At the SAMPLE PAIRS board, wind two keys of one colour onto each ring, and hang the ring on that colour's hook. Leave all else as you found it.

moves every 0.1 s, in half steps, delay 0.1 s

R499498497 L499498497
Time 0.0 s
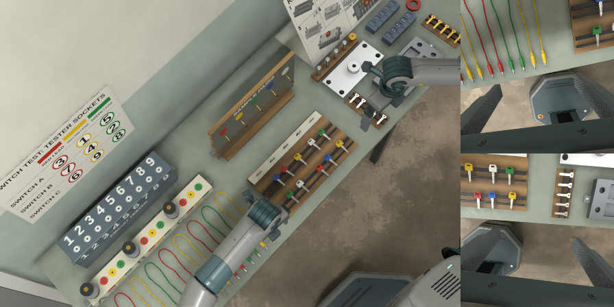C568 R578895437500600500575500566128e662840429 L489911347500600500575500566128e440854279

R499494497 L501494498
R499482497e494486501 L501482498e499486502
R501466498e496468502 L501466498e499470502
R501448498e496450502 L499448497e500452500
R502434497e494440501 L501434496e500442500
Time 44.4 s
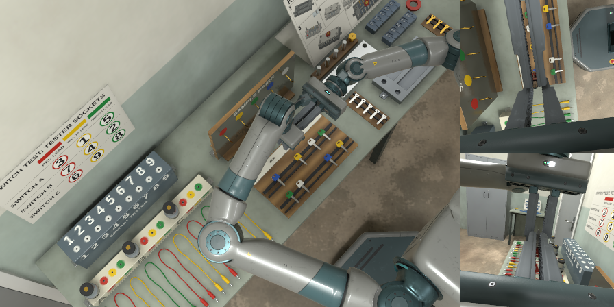C568 R506860408429500429429500571006e636872475 L504871406504600503571499429016e466824331

hold
hold
hold
hold
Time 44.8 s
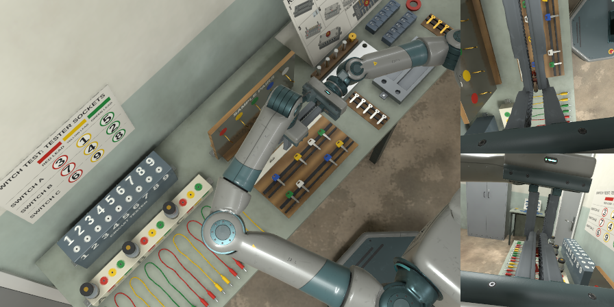C568 R506860408429500429429500571006e636872475 L504871406500600500571499429016e466822332

L501498498500500500484
hold
hold
hold
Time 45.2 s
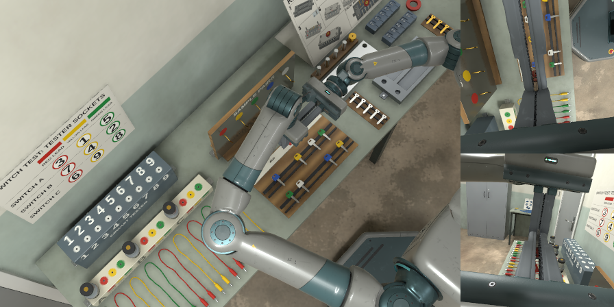C568 R506860408429500429429500571006e636872475 L504871406501600500571499429001e466822332

hold
hold
hold
hold
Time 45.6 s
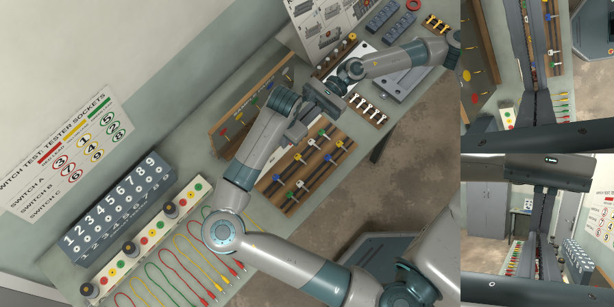C568 R506860408429500429429500571006e636872475 L504871406501600500571499429001e466822332

L501500496
hold
hold
hold
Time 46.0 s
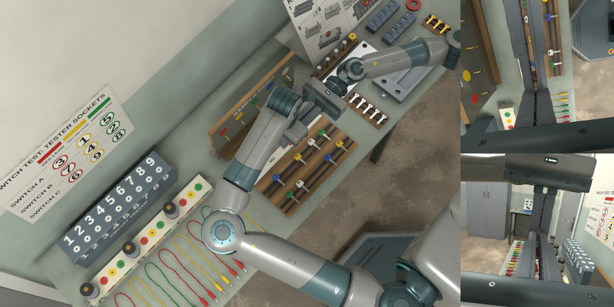C568 R506860408429500429429500571006e636872475 L504871406501600500571499429001e466822331

hold
R503498499 L501500498506500495500
R504500501 L501502498515500486500
L502504497527500475500
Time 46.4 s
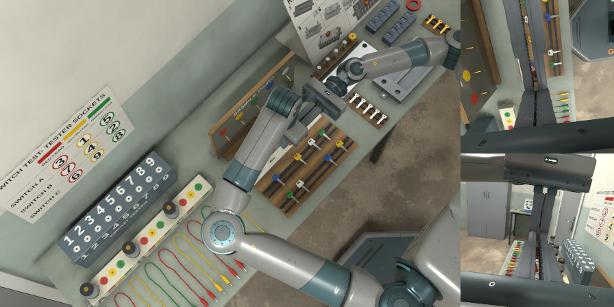C568 R506860408429500429429500571006e636872475 L504871406501600500571499429001e466822331

L501506496539500464500
L502508497548500455500
L501508498552500448500
L503508499554500445500
